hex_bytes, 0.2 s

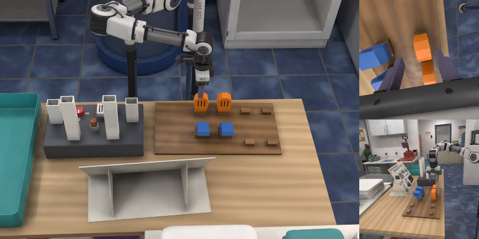R 117 1385 1345, 0 100 0, -2 0 100, 54. Base. Camera 1541, 2 76 65, 100 -3 0

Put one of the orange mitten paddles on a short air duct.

7B9832872800800800813800800800
